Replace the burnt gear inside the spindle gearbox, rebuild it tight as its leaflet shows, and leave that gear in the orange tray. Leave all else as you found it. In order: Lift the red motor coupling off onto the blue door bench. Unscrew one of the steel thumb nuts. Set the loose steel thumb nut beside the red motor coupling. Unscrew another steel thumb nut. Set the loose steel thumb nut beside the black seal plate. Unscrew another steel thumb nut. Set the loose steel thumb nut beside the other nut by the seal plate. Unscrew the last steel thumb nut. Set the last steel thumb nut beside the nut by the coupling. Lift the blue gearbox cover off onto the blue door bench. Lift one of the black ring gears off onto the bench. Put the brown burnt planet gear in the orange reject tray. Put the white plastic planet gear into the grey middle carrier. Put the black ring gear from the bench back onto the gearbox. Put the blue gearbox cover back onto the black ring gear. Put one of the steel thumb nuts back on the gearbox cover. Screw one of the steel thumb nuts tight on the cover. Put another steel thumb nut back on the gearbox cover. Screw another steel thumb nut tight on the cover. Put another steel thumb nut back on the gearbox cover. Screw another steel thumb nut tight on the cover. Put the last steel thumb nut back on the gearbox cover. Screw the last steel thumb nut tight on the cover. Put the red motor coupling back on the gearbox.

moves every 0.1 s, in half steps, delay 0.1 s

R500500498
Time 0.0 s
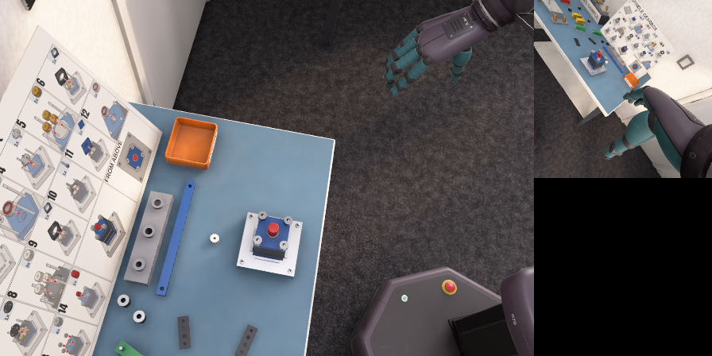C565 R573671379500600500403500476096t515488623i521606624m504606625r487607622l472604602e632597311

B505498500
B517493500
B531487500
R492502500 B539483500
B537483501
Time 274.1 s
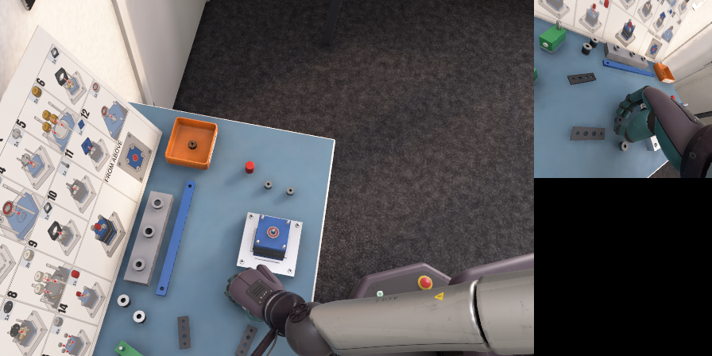C565 R499728294500600500432500573017t515531625i524563625m506563625r490540566l479539559e583615274

hold
Rt500507500i500495500m500495500
hold
Rt500507500i500494500m500495500
Rt500502499i500498500m500495500
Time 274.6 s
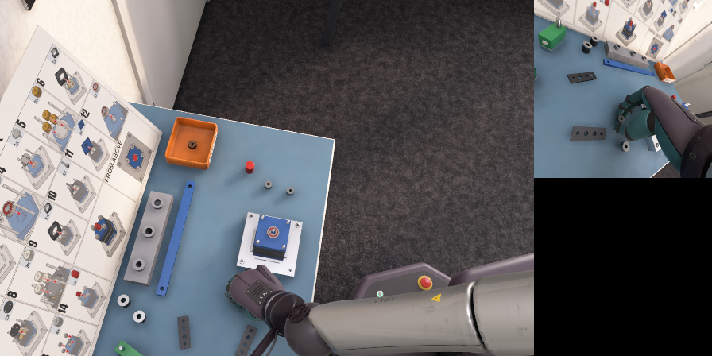C565 R498729294500600500432500573010t515534625i524560626m506560625r490540566l479539559e582615274

Rt501506498i500498499m500498499
Rt501510496i499497498m500498498r500500497l500500498
Rt501510497
Ri499496499m500497499r500500497l501500497
Ri499495499m500496499r500500497
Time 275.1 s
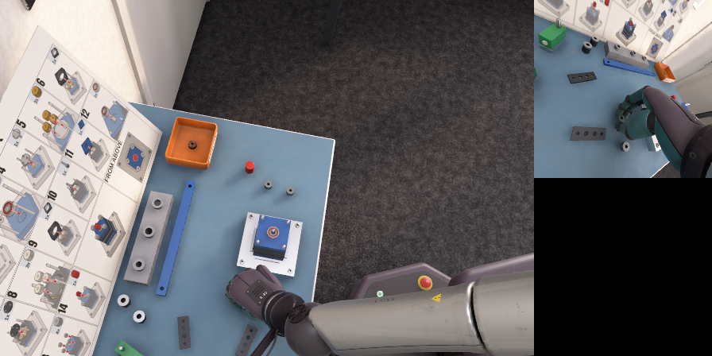C565 R498729294500600500432500573008t515537624i524559625m507559625r490540564l478539558e582615274

Rr500500497l501501498
Rr500500497l500500498
hold
Rr500501498l500501498
R502478500
R502442500
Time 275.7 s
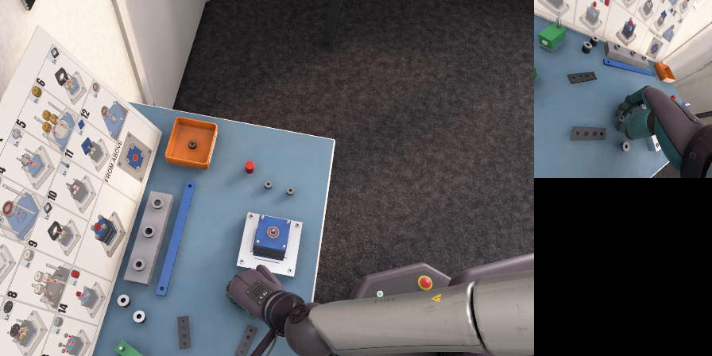C565 R498729294500600500432500573007t515536624i524559626m507559625r490540560l479540554e582615274

R502402502m499496498r499501499
R502372502500498500500
R503376507500484500500
R504404511500456498500
R506436520500434498500
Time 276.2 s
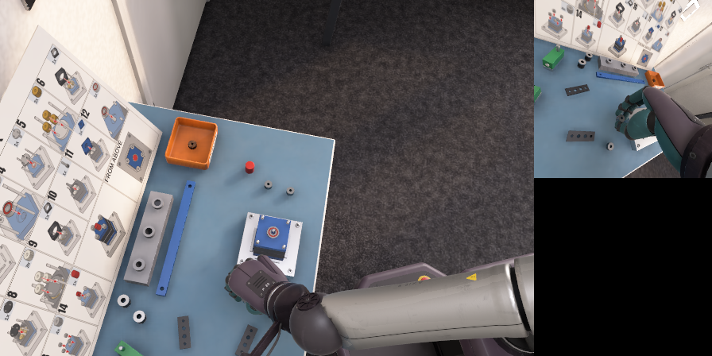C565 R498711294500600500430500571007t515536624i524559626m506559625r490541558l479541553e593610279

R506458524500420500500
R506472524500420502500
R506484524500424502500
R504490523500428502500
R504494523500428502500
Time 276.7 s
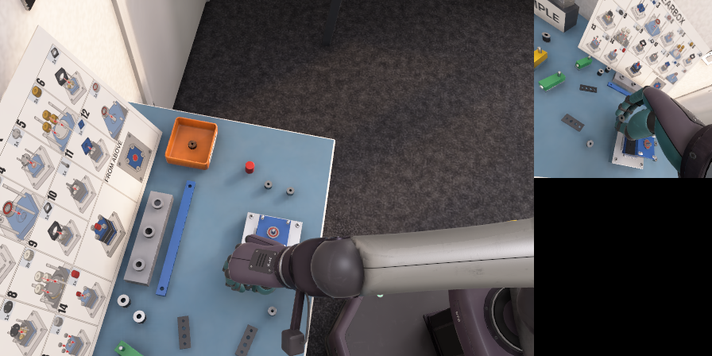C565 R500702298501600500404501529007t515536624i524559626m506558625r490541558l479541553e603607289

R504496523500426502500
R504496521500422502500e491510574
R504496521500420502500e486516581
R504498523498410502500
R504498529498388502500t500507498i499495498
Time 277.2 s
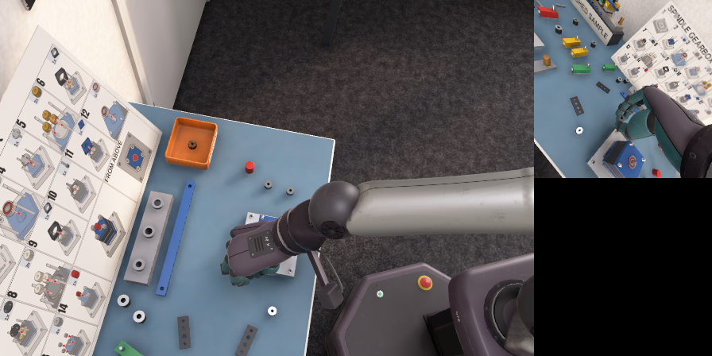C565 R500701302501600501403501477007t515536624i524559626m506558625r490541558l479541553e603608301

R506498534498368502500
R509498538498356502500
R508498540498352502500
R510500543498352500500
R510502543500350498500
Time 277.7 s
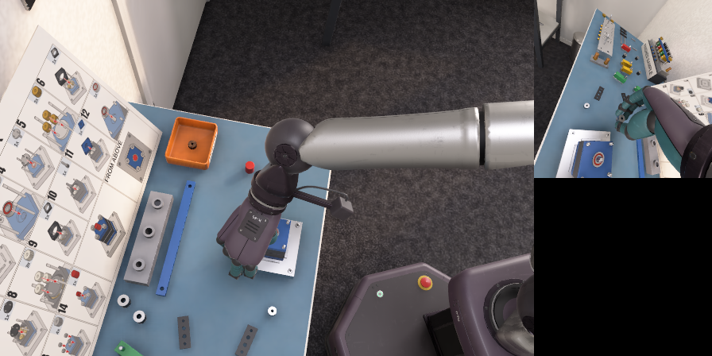C565 R501701309499600500456500410007t514536624i524558625m506558625r490541558l479541553e592619324

R510504543500350498500
R511508539501358496500
R509516535503372496500
R507520526503398496500
R505516515503436496500
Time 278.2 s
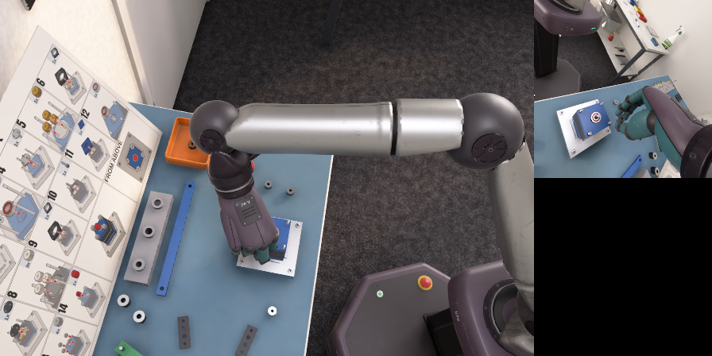C565 R502702317499600499553500415007t514536624i524558625m506558625r490541558l479541553e571636333

hold
hold
hold
hold
hold
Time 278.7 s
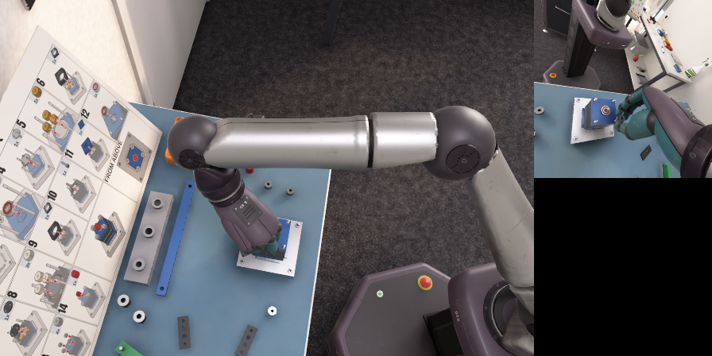C565 R502704319500600499575500433007t514536624i524558625m506558625r490541558l479541553e566641331

hold
hold
R505498497
hold
hold
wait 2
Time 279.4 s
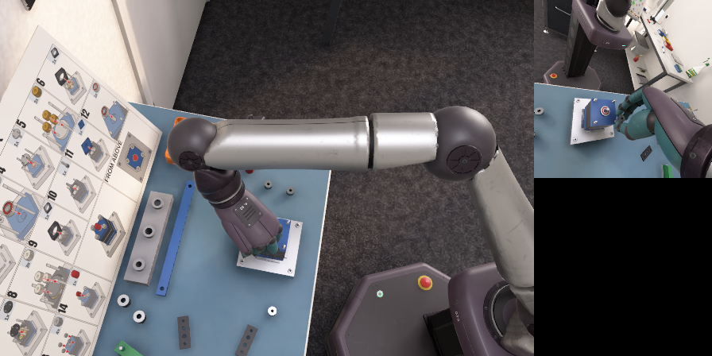C565 R503704319500600500575500433007t514536624i524558625m506558625r490541558l479541553e566640331

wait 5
R500500500
R500502500
R500506500
R502506498
R502508498
R502508498
hold
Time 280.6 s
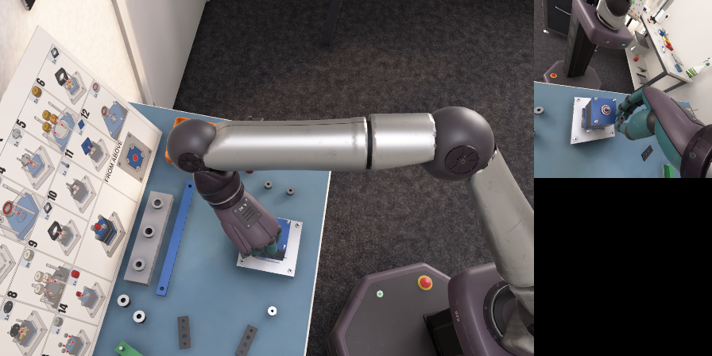C565 R502705319500600500575500434007t514536624i524558625m506558625r490541558l479541553e566641331

hold
hold
hold
R502502500t502509498i499494499m500496499r500501499l500500499
R502504500500508502500i499494498
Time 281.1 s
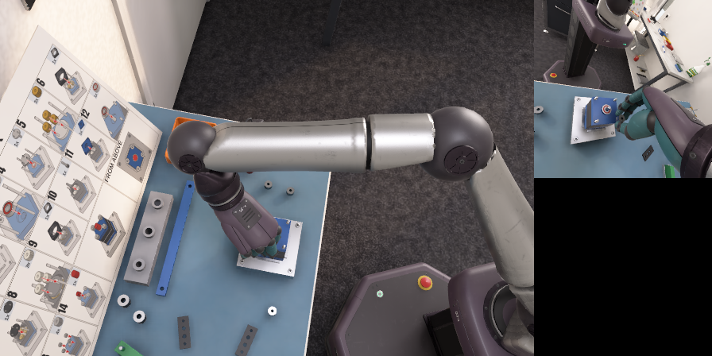C565 R502706319500600500575500433007t514536624i524558625m506558625r490541558l479541553e566641331

R504504501500548502500t502510497r500501498l500501498
R504502501500596502500m500495498
R504500501500634500500
R504500499500650500500
R504500499498656500500
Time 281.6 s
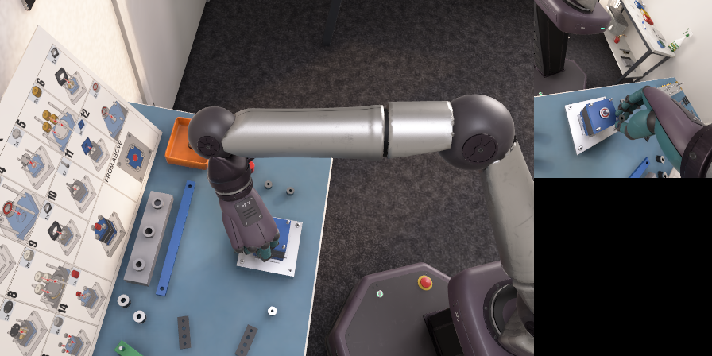C565 R503707319499600500542501409006t514536625i524558625m506558625r490542556l478542551e573636334

R504498499498658500500
R504500499498658502500
R504500499500658502500
R504500499500656502500
R504500499500650500500
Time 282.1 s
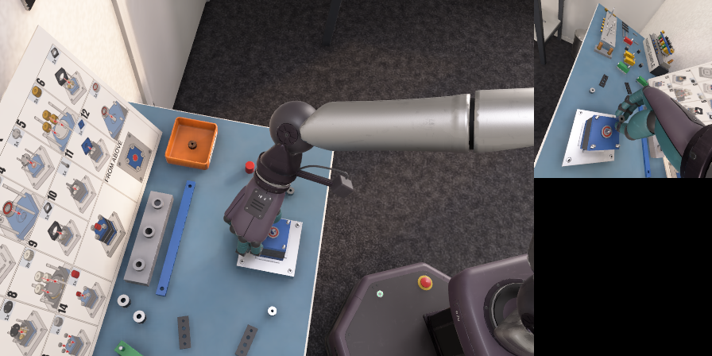C565 R503707319501600500438500422007t514535625i524557625m506557625r490542556l478542551e595618325

R502500498500628502500
R502500498502606502500
R502500498502586502500
R502500498502578502500
R502500498500574500500
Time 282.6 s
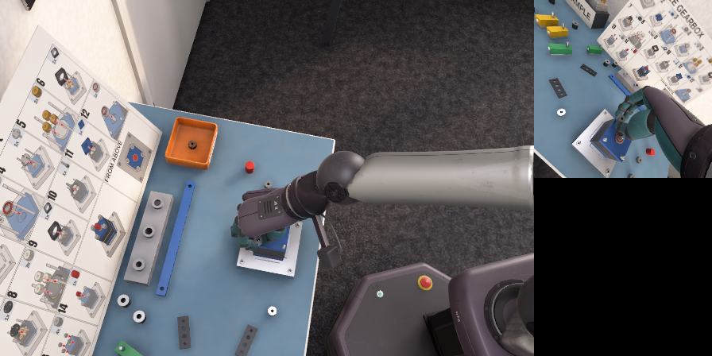C565 R503707318501600500400501498006t514536625i524557625m506557625r490542556l478542551e602608303

R500500498500574500500
R500500498500572500500
R500500498502572500500
R500500498502578500500
R500500500502592498500
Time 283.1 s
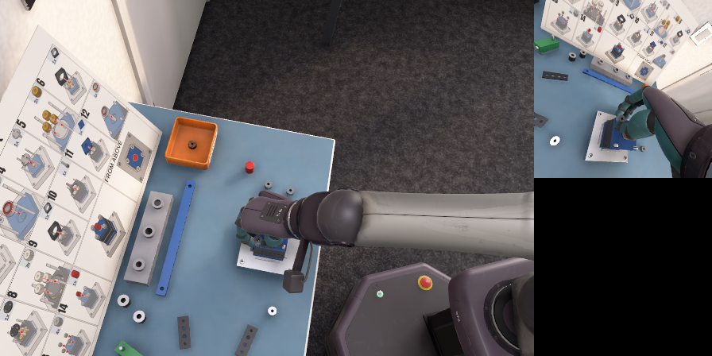C565 R503707318500600498412501548006t514536625i524557625m506558625r490542556l478542551e601607288

R500498500504604499500
R500498500504622499500
R500498502504638499500e407544435
R498498502502648498500
R498500502502654498500
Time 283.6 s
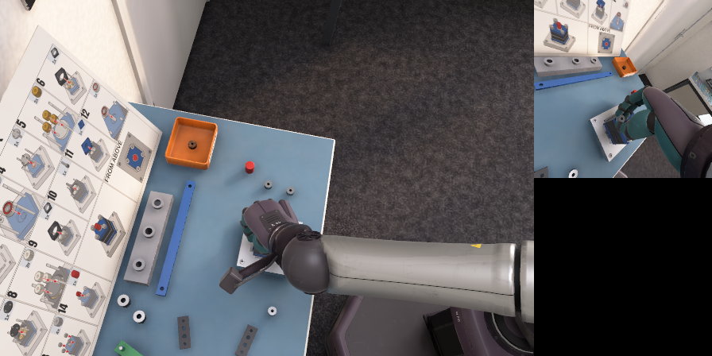C565 R503707318499600498469501595007t514536625i524557625m506558625r490542556l478542551e590612275

R500500500502656498500
R500500500500656498500
R500500500498656498500
R502500500498654498500
R502500500499622496500t504510497r500501499
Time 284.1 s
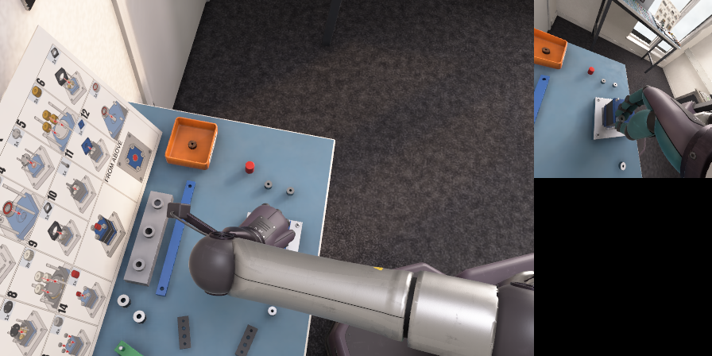C565 R502707318498600500571501571007t514536625i524557625m506558625r490542556l478542551e565627270

R502500500499576496500t503509498i499496499m500497499
R502498498498536498500t501504499i499498499m500498499
R502496498498516500500t499500500i500501500m500501500r500499500
R502486498t499498500i500502500m500503500
R502470498498502500500t500496500i500504500m500505500
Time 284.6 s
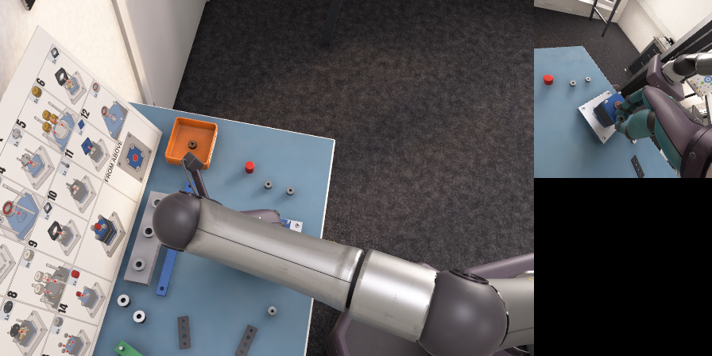C565 R502707319500600500597500522008t514535625i524558625m506558625r490543556l478542551e555636275

R502468500500466500500
R502478500500418500500m500502500
R502490500500374500500r500498502l501498502e579432463
R502494498500352500500r500499506l500499503e604416470
R502496500502344500500r500500505l501498506
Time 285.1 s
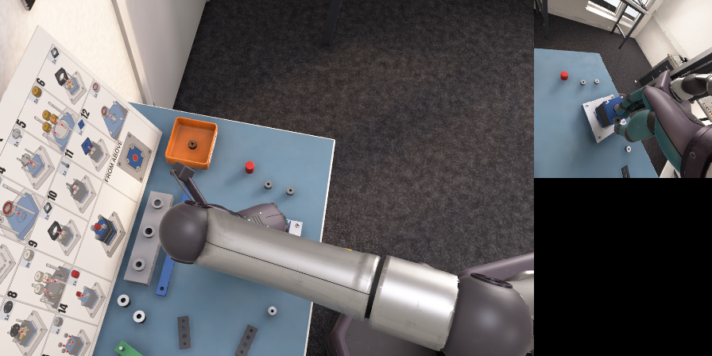C565 R502703319499600499585501553016t514531625i524562625m506563625r490542556l478542551e561630272

R502498498502342500500r500500504l500500504
R502500498502342500500i500501500
R503500496502342500500r500500502l500500502
R503500496502348500500r500500502
R503500496502360502500r500500502
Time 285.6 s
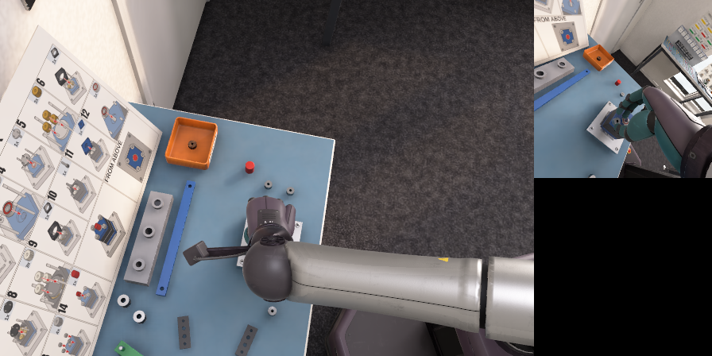C565 R502702319500600499491501600016t514531625i524562625m506562625r490541562l478540557e586613273

R502498498502374502500r500500502l500500501
R502498500502392502500r500500502
R502496500502408502500
R502496502501418504500l501499501
R502496502499424504500
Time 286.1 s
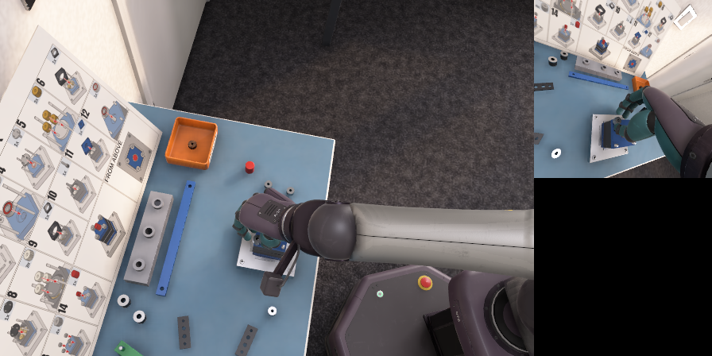C565 R503703318502600499418502557017t514531625i524563625m506562625r490541565l478540559e601607285

R501498504499424504500
R501498504500424502500
R502498502500424502500
R500496502500422502500
R500496500498406502500
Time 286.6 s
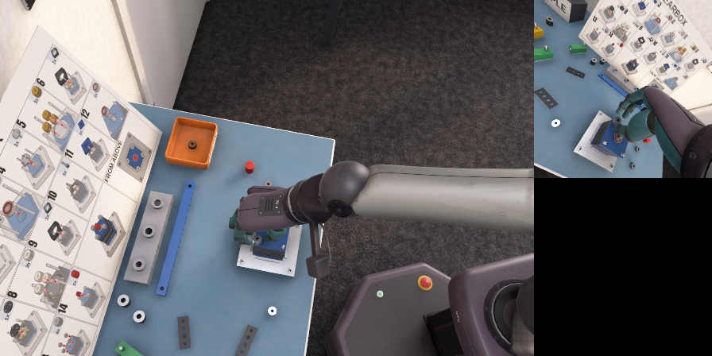C565 R503703319501600501400501507017t514531625i524563625m506562625r490541566l479539560e603607296

R500496500498386502500
R500498500498366502500
R500498502497352504500
R502498502496346501500
R502498502496344499500
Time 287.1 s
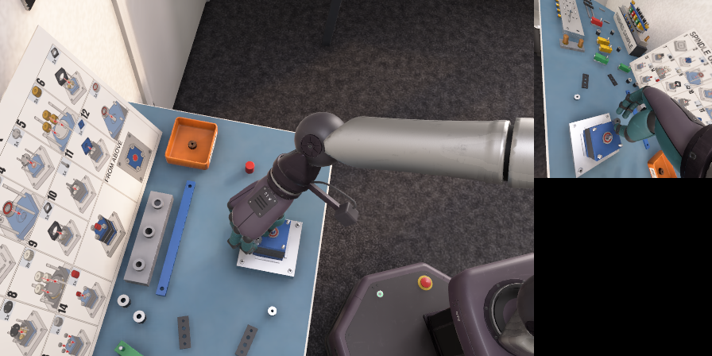C565 R502702318500600501426501433017t514531625i524563625m506562625r490541566l479539560e595613313

R504500503498344500500
R504500503498342498500
R504502503500342498500
R504502503500344498500
R504508501501374496500
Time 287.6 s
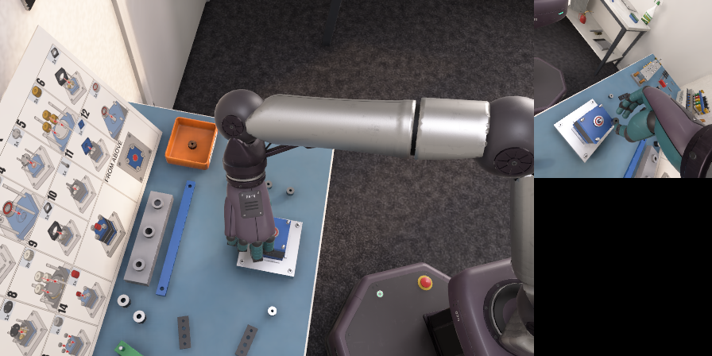C565 R502702318498600500528500404017t514531625i524563625m506562625r490541566l479539560e575629327

R504520501501422496500
R504524501
hold
R502508498
hold
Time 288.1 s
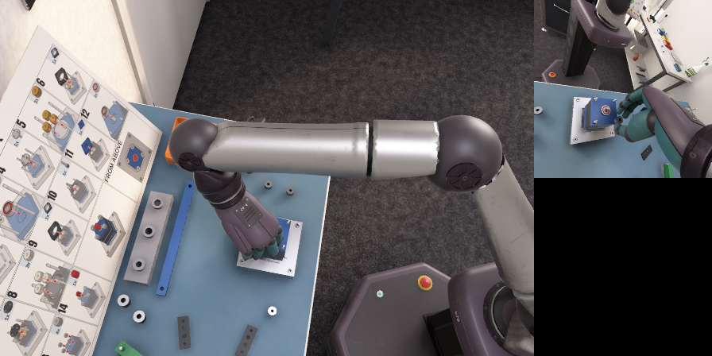C565 R503706319500600499574500433017t514531625i524563625m506562625r490541566l479539560e565637325

hold
hold
Rt501507499i500496500m500496500
R502498500502508500500
R502500500502548500500i500496500m500496500
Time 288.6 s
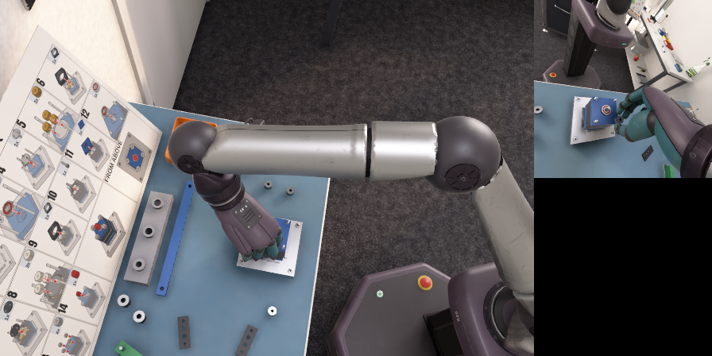C565 R503706319500600500574500433013t515533625i524561625m506561625r490541566l479539560e565637325

R504500499500596500500t500500499i500496500m500495500
R506500501500634500500i499500500
R506498499500650502500t501502500i499500500m501500500
R504496501500656502500t502508498i499499499m500500499r500500499l500500499
R504496501498658502500t502512497i500496499m500498498r500500497l500500497
